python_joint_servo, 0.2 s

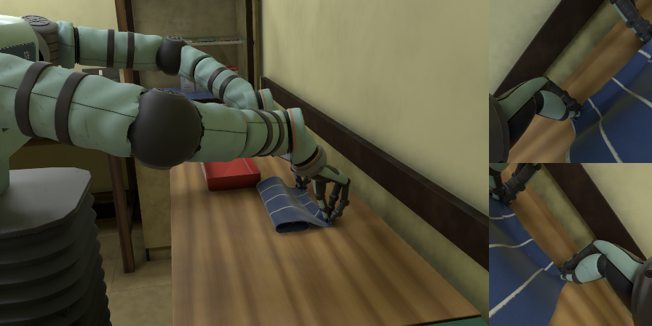R joints 79 36 -76 71 66 -60 71, 656 -92 820, 0 0 -100, 98 17 0, 0, tips 12 32 105, 20 38 104, 4 39 106. L joints 87 33 -90 70 69 -62 92, 650 71 819, 0 -1 -100, -100 0 0, 0, tips 12 -32 105, 19 -39 105, 2 -39 106. Torso joints 216. Base. Camera 389 -828 1191, 13 94 -32, 99 -15 -3
right.servo_j([1.374, 0.628, -1.324, 1.232, 1.152, -1.052, 1.234])
right.gripper.move(0.000)
right.move_thumb(0.012, 0.032, 0.105)
right.move_index(0.020, 0.038, 0.104)
right.move_middle(0.004, 0.039, 0.106)
left.servo_j([1.527, 0.571, -1.569, 1.226, 1.199, -1.083, 1.604])
left.gripper.move(0.000)
left.move_thumb(0.012, -0.032, 0.105)
left.move_index(0.019, -0.039, 0.105)
left.move_middle(0.002, -0.039, 0.106)
torso.move(0.216)
base.move(0.000, 0.000, 0.000)

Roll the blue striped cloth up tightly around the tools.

right.servo_j([1.372, 0.629, -1.324, 1.232, 1.152, -1.051, 1.233])
right.move_thumb(0.014, 0.048, 0.100)
right.move_index(0.016, 0.031, 0.101)
right.move_middle(0.004, 0.035, 0.103)
left.move_thumb(0.014, -0.048, 0.099)
left.move_index(0.017, -0.033, 0.102)
left.move_middle(0.004, -0.035, 0.103)
